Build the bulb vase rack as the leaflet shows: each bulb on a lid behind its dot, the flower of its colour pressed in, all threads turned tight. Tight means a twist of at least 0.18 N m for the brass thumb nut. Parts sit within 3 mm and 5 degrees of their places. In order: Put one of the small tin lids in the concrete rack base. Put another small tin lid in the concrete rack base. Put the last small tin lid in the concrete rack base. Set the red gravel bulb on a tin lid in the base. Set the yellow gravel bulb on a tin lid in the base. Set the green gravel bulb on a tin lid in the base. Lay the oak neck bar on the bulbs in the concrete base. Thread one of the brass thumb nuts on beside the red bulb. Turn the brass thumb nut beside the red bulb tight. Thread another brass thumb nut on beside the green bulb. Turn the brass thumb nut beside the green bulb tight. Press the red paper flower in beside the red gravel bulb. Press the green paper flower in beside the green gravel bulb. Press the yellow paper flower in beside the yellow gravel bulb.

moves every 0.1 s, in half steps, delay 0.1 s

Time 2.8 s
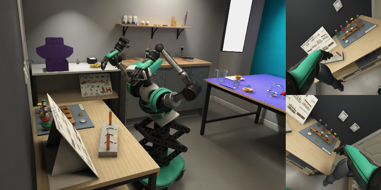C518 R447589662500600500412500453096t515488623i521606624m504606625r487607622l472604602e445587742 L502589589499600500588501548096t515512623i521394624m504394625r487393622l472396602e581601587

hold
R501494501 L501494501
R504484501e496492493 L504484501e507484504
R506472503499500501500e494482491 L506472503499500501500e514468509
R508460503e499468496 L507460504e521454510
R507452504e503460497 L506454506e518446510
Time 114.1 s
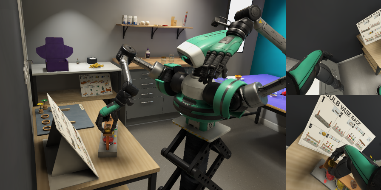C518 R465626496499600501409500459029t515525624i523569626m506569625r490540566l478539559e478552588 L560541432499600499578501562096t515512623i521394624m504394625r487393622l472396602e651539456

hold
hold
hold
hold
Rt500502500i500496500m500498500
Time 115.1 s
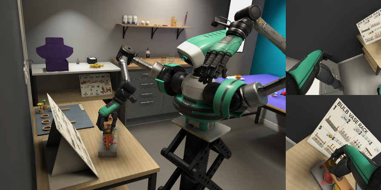C518 R465626496500600500411500454020t514528625i524564626m506564625r490540566l478539559e478553590 L561541432499600499578501562096t515512623i521394624m504394625r487393622l472396602e651539456

R498500500500556500500t502508498i499496498m500498499r500500497l501500497
R498498502500592500500l501500497e513478415
R498498500500610500500t502510498i499495499m500497500r500500497l501500497
R496498497502612502500t502511497m500497499r500500497l501501498
R496498497502612502500t503512497i500494499m500497499l501501498
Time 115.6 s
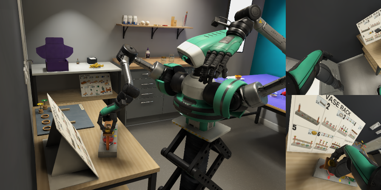C518 R465626496500600499405500530018t513528624i523562626m506561624r490540562l479539555e481551570 L561541432499600499578501562096t515512623i521394624m504394625r487393622l472396602e651539456

R496498499500614500500t505514496r500500497l500500498
R496498499500614500500t506514496i499494498m500497499l500500498e515528425
R496498499500612500500r500501497l500500498
R496498501500612500500t507514497l500501498
R496498501500614500500
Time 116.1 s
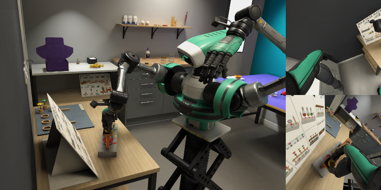C518 R465626496500600499477501597018t513529624i524562626m506562624r490541558l479540552e484559552 L561541432499600499578501562096t515512623i521394624m504394625r487393622l472396602e651539456

R496498501500614500500
R495498503500614500500m500496498r500501499l500501499
R495498503500614500500e489526502
R495498505500614500500
R495498505500612502500t506513496r500501499
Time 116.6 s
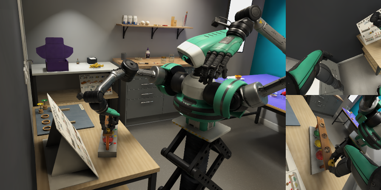C518 R466626496500600500572500570018t513529624i524563626m506562624r490542557l478542551e482567550 L561541431499600499578501562096t515512623i521394624m504394625r487393622l472396602e651539456

R495498507498612500500
R497498508498614500500e468484590
R497498508498614500500
R499498508498614500500
R499498506498614500500
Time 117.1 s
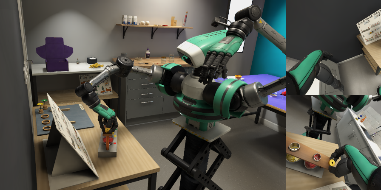C518 R465626496499600501597501475018t514530624i524563626m506562624r490542556l478542551e475564572 L560541431499600500578501562096t515512623i521394624m504394625r487393622l472396602e651539456

R501498506498614500500
R503496507498606500500e506484607
R503496507496568499500
R503496505496526499500t507512497i498491497r499501500
hold
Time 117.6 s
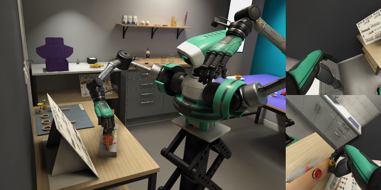C518 R465626496500600500556500417018t516530624i524563626m506563625r490543556l478542551e475561592 L560541432499600499578501562096t515512623i521394624m504394625r487393622l472396602e650539456

hold
R502498502500498500500t502509497i499494498m500495498
R501498504500494500500t500503499i500498499m500498499
R501498504500488500500t499500500i500501500m500501500
R502500502500474500500t499499500i500501500m500501500
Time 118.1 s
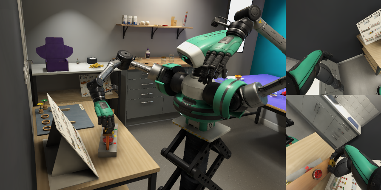C518 R465626496500600500560500420020t517530624i523565626m506564625r490543556l478542551e474561591 L560541432499600499578501562096t515512623i521394624m504394625r487393622l472396602e651539456

R500500502500440500500t500498500i500502500m500502500
R500500502500408500500t500497500i500502500m500502500
R498500500500392500500t500497500i500503500m500502500
R498500500502388500500m500502499
R500500500502388500500
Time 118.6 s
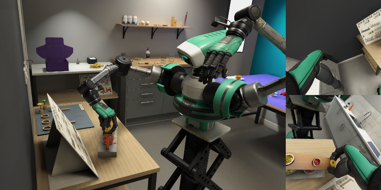C518 R465626497500600499599500486027t517526624i523568626m506568625r490543556l478542551e474568571 L560541432499600499578501562096t515512623i521394624m504394625r487393622l472396602e651539456

R500500500502388500500t499499500i500501500r500498502l500499502
R500500500502388500500m500500501r501498503l501498503e534504410
R500498498502388500500r500499503l501498505
R500498498502388502500t499499501r500499506l500499503e532478445
R500500500502388502500t499499500l500500502e528462466
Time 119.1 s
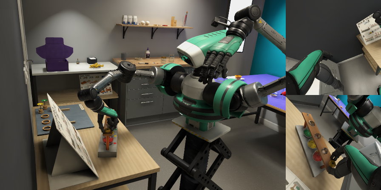C518 R465626496501600499563500578028t516525624i523569626m506569625r490541561l478539555e482568550 L560541432499600499578501562096t515512623i521394624m504394625r487393622l472396602e651539456

R498498502502388502500r500499505l500500502
R498498500502388502500r500500502
R498500500502386500500r500500502l501500502
R498498500500386500500
R500498500500388500500l500500502
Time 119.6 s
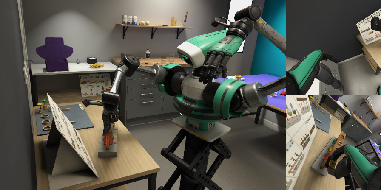C518 R465627496501600500465500594029t516524624i523569626m506568625r490540566l479539558e484558553 L561541432499600499578501562096t515512623i521394624m504394625r487393622l472396602e651539456

R502498500500390500500l500500502e494458556
R502500500500390500500
R502500500500388500500
R502500500500388500500
R502500500498390500500
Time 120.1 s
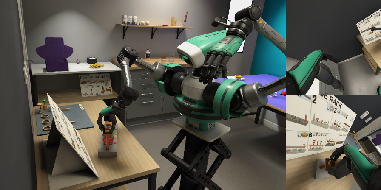C518 R465627496500600501402500518029t516524624i523569626m506568625r490540566l478539560e480551572 L561541432499600499578501562096t515512623i521394624m504394625r487393622l472396602e650539456

R502500500498390500500e486508603
R502500502498396500500
R502500502500434500500
hold
hold
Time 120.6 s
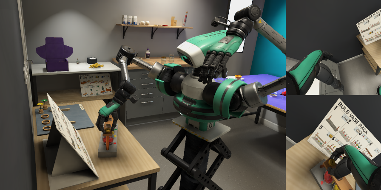C518 R465627496499600501414500450029t516524624i523569626m506568625r490540566l478539560e477553590 L560541432499600499578501562096t515512623i521394624m504394625r487393622l472396602e651539456

hold
hold
hold
Rt499504500i500494500m500495500
R498498500498502500500
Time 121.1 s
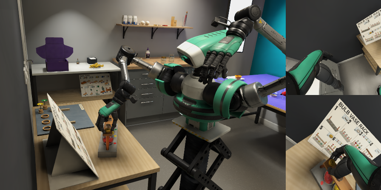C518 R465627496500600500413500450027t515525624i523568626m506567625r490540566l478539560e477553590 L560541432499600499578501562096t515512623i521394624m504394625r487393622l472396602e651539456

R498498500500504500500t500504500i500494500m500495500
R500500500500506500500t500504500m500497500
R500500500500510500500t500501499i500497499m500499499
R500500500500522500500t501506499i500496499m500498499r500500498l501500498
R500500500500556500500t501508498i499495498m500497498r500500497e507482446
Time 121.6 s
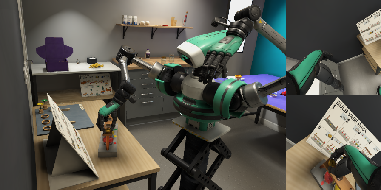C518 R465627496500600500409500459020t515528624i524563626m506563625r490540566l479539559e477553588 L560541432499600499578501562096t515512623i521394624m504394625r487393622l472396602e651539456

R500498500500592500500l501500497
R498498500500608500500t502510498i499494498m500496499r500500497
R498498500502612500500t502511497i499493498m500496499r500500497l501500497e517500399
R498498500502612500500t502513497m500495499r500500497
R498498500502612500500r500500497l500500498
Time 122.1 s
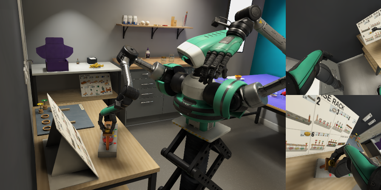C518 R465627496500600500413500549018t514529624i524562625m506562625r490540561l479539555e482552564 L561541432499600499578501562096t515512623i521394624m504394625r487393622l472396602e650539456

R498498502500612500500r500501497l500500498
R498498502500612502500t504513496l500500498
R496498501500612500500
R496498501500612500500r500501498l500501498e505540458
R495498503500614500500
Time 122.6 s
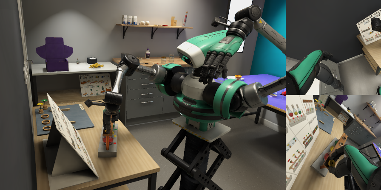C518 R465627496500600500497500600018t514529624i524562625m506562625r490541558l479540552e484562550 L561541432499600499578501562096t515512623i521394624m504394625r487393622l472396602e651539456

R495498503500614500500
R497498504498612500500r499501499l500501499
R497498504498612502500e479514525
R497498504498612502500
R497496506498614500500
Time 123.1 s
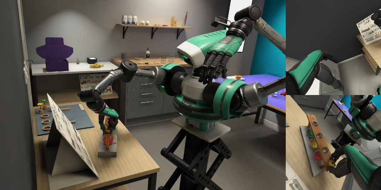C518 R465627496499600500584500554018t514529624i524562625m506562625r490542556l478541551e481568553 L560541432499600499578501562096t515512623i521394624m504394625r487393622l472396602e651539456

R497498506498614500500
R497498506498614500500e474478601 Le500502500
R497496506496614499500t505513497r500501500l500501500
R497496504496614501500
R499498504498614502500e498480615
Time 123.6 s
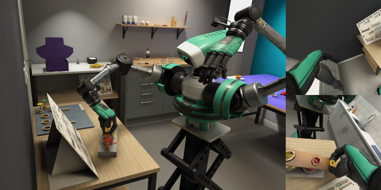C518 R465626496500600501589501455018t515530624i524562625m506563625r490543556l478542551e474563578 L560541432499600499578501562096t515512623i521394624m504394625r487393622l472396602e651539456

R499496504498606500500
R501496504496566499500e505496568
R501496504496524501500t504511497i498492498m500493497
hold
hold
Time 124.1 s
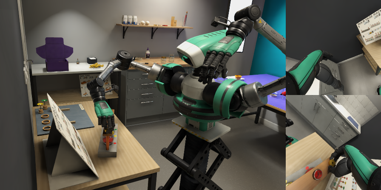C518 R465626496500600500556500417018t515530624i524563626m506563625r490543556l478542551e474561592 L560541432499600499578501562096t515512623i521394624m504394625r487393622l472396602e651539456

R500498502t503508498i499494498m500495498
R499498504500496500500t501503499i500498499m500498499
R499498504500486500500t499500500i500501500m500501500
R500498502500474500500t500499500i500501500m500501500
R500500502500440502500t500498500i500502500m500502500
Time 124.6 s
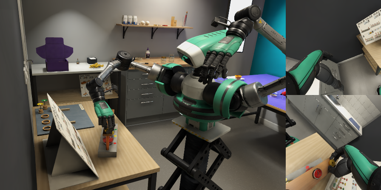C518 R465626496500600501564500423021t515529624i524565626m506565626r490543556l478542551e474562589 L560541432499600499578501562096t515512623i521394624m504394625r487393622l472396602e651539456

R500500502500408502500t500497500i500502500m500502500
R498502502500392500500t500496500i500503500m500503500
R498500500500388498500t500498500
R498500500502388498500m500502499e522514386
R500500500502388500500i500502500r500499502l500499501
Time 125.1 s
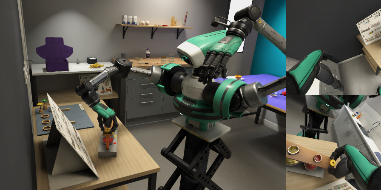C518 R465626497500600500600500507028t515525624i524568626m506569626r490543556l478542551e475569565 L560541432499600499578501562096t515512623i521394624m504394625r487393622l472396602e651539456

R500500498502388502500r500500504l501498505
R500500498502388500500t500499500i500500499r500499503l500499503
R500498500502388500500r500498506l501499505e532482447
R498498500500386502500r500498505l500500503e528460468
R498498500500386502500r500499505
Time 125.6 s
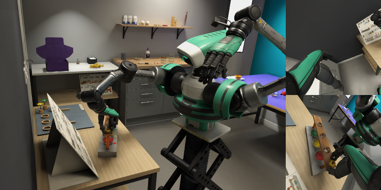C518 R465626496501600499545501589029t515525624i524569625m506569625r490540563l478540557e484566549 L560541432499600499578501562096t515512623i521394624m504394625r487393622l472396602e651539456

R500500502502388502500r500500502l500500502
R498500500502388502500r500500502
R498500500500388502500m500499500
R500498500500388500500
R500498500500388500500l501499501e494458556
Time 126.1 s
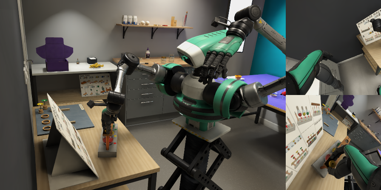C518 R465627496500600500446500584029t515525624i524569625m506569625r490540566l478540559e483556556 L560541432499600499578501562096t515512623i521394624m504394625r487393622l472396602e651539456

R502498500500388500500
R502500500500390500500
R502500500500390500500
R502500502500390500500
R502500500500390500500e486506603
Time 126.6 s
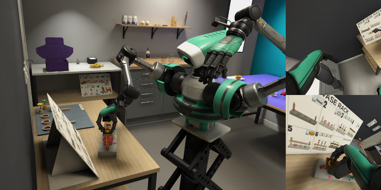C518 R465627496500600500400500498029t515525624i524569625m506568625r490540566l479539559e479551577 L561541432499600499578501562096t515512623i521394624m504394625r487393622l472396602e650539456

R502500500498396500500
R500500500498434500500
hold
hold
hold
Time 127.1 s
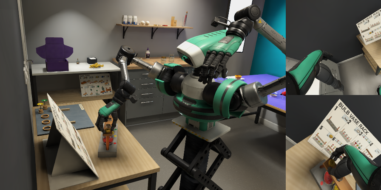C518 R465627496499600500413499450029t515525624i524569625m506568625r490540566l479539559e477554590 L560541432499600499578501562096t515512623i521394624m504394625r487393622l472396602e651539456

hold
R500498502500500500500
Rt500504500i500497500m500496500
R500500500500502500500
R500500500i500496500m500496500
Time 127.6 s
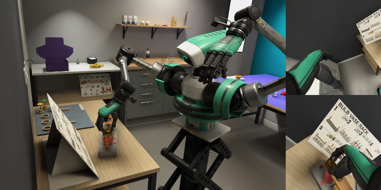C518 R465627496500600500413499450024t515527624i524566625m506566625r490540566l479539559e477554590 L560541432499600499578501562096t515512623i521394624m504394625r487393622l472396602e651539456

R500500500500504498500t500503500i500496500m500496500
R500498500500508500500t500499500
R500500500500514500500t500501500i500501500m500499500
R500500500500538500500t501507499i499499500m500498499r500500498l500500499
R500500502500576500500t501512497i499497499m500496498r500500497l500500497e510480429
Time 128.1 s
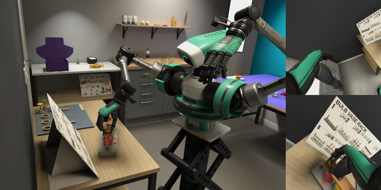C518 R465627496500600500407500464021t515528624i524565625m506563625r490540566l479539559e478553587 L560541432499600499578501562096t515512623i521394624m504394625r487393622l472396602e651539456

R500498500500602500500i499496499l501500497
R498498498502612500500t502511497i499495499r500500497
R496498497502614500500t503511497r500500497l501501498
R496498499502612502500t504513497i499494499m500495499l501500498e516518409
R496498501500612502500r500500497l500500498
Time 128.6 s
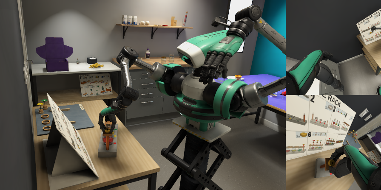C518 R465627496500600500418500558018t513529624i523563625m506562625r490540561l479540555e482553563 L561541432499600499578501562096t515512623i521394624m504394625r487393622l472396602e651539456

R496498501500614502500l500500498
R496498501500614500500e512534443
R496498501500612500500t505514496r500501497l500501498
R496498501500612500500
R495498503500614500500
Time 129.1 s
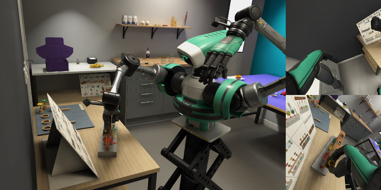C518 R465627496500600500507500600018t513529624i523563625m507562625r490541558l479541552e484562549 L561541432499600499578501562096t515512623i521394624m504394625r487393622l472396602e651539456

R495498503500614500500m499495497r500501499l500501499
R495498503500614500500
R495498505500614500500e478512535
R495498505498614500500t505512497r499501499
R497498506498614500500
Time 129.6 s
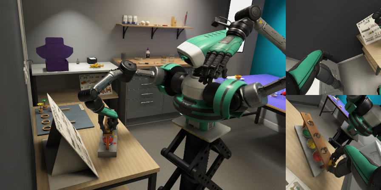C518 R465627496500600500589500545018t514530624i523563626m506563625r490542557l478542551e480568554 L561541431499600499578501562096t515512623i521394624m504394625r487393622l472396602e651539456

R497498506498614500500
R497498506498614500500e478474606 Le500500500
R499498506498614500500
R499498506498614500500
R499498504498614500500e501486612
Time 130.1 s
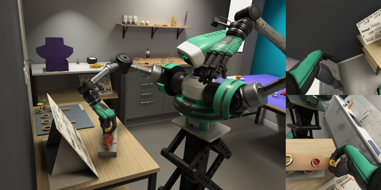C518 R465627496499600501584501446018t515531624i523564626m506563625r490542556l478542551e474562581 L560541432499600499578501562096t515512623i521394624m504394625r487393622l472396602e651539456

R501496504498588500500
R502496502496544499500t503511497i499492497r500501499
hold
hold
hold
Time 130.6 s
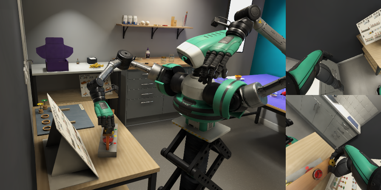C518 R465627496500600500556500417018t516531624i524564625m506563625r490543556l478542551e475560591 L560541432499600499578501562096t515512623i521394624m504394625r487393622l472396602e650539456

R502498502500498500500t501505499i500496499m500497499
R502498502500496500500t500501500i500500501m500501500
R502498502500488500500t500499500i500501500
R502500502500474500500t500499500i499502500m500502500
R500502502500442500500t500498500i500502500m500502500
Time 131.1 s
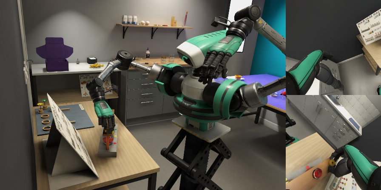C518 R465626496500600500564500423021t515529624i524565626m506565625r490543556l478542551e474562590 L561541432499600499578501562096t515512623i521394624m504394625r487393622l472396602e650539456

R498500500502408500500t500497500i500503500m500502500
R498500500502392500500m500502500
R500500498500388500500
R500500500502388500500
R500500500502388500500r500499502l500500502
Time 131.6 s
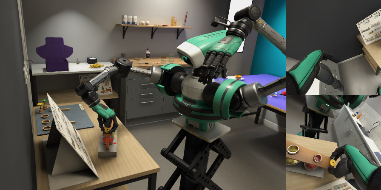C518 R465627497500600499600500507027t515526624i524568626m506568625r490543556l478542551e475569565 L560541432499600499578501562096t515512623i521394624m504394625r487393622l472396602e650539456

R500500500502388500500t500499500r500499504
R500500500502388500500r500497504l501498505e533496427
R500498498502388502500m501500500r500499505l500499503e534474445
R500498498502388502500
R500498500504388503500t500499500r500500502l501499503e520464487
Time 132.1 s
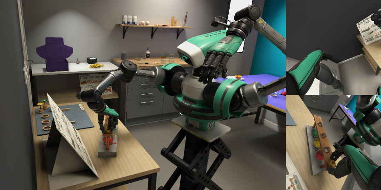C518 R465627496501600499545501589028t515526624i524568626m506568625r490540562l478540556e483567549 L561541432499600499578501562096t515512623i521394624m504394625r487393622l472396602e651539456

R498500502502388502500r500500502
R498500500502388502500r500500502l501499503
R498498500500388502500r500500502
R500498500500388502500r500500502e496454548
R502498500500388500500l500500501
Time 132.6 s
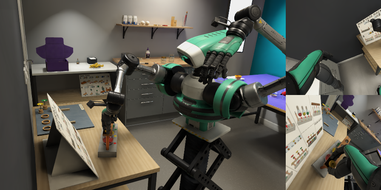C518 R464627496500600500447500585028t515525624i524568626m507568625r490540565l479539559e483556556 L560541432499600499578501562096t515512623i521394624m504394625r487393622l472396602e651539456

R502498500500388500500
R502500500500390500500
R502500500500390500500e487482587
R502500502500390500500
R502500502500388500500
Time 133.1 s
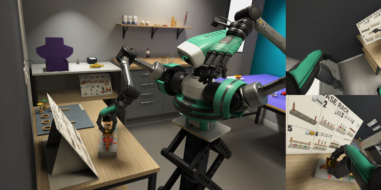C518 R465627496500600500400500498028t515525624i524568626m507568625r490540566l478539560e479551577 L560541432499600499578501562096t515512623i521394624m504394625r487393622l472396602e651539456

R500500500500396500500
R500500500498436500500
R498500500498476500500
hold
hold
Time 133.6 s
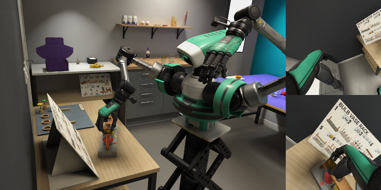C518 R465627496499600500414499449029t515525624i524569626m507568625r490540566l478539560e477554591 L560541432499600499578501562096t515512623i521394624m504394625r487393622l472396602e651539456

hold
hold
Rt500504500i500494500m500495500
R500498502500502498500
R502498500500504498500t500504500i500494500m500494500
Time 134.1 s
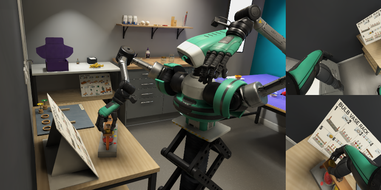C518 R465627496500600500413500450022t515527624i524565626m507565626r490540566l478539560e477554591 L560541432499600499578501562096t515512623i521394624m504394625r487393622l472396602e651539456

R500500500500506500500t500504500
R500500500500512500500t500503499i500497499m500498499
R500500500500522500500t501507498i499495498m500497498r500500498l501500498e504490478
R500500500500556500500t501509497r500500497
R500500502500592500500t502510497i499494498m499495498l501500497
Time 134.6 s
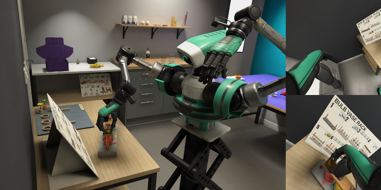C518 R465627496501600500404500471019t515528624i524563625m507562625r490540564l479539558e478552585 L560541432499600499578501562096t515512623i521394624m504394625r487393622l472396602e651539456

R500498500502610500500t502510498r500500497l501500497e516486397
R498498500502612502500t502511498r500500497
R498498500502612502500t502513497i499493498l500500498
R498498502500612500500m500496499r500500497l500500498
R496498501500612500500l500500498
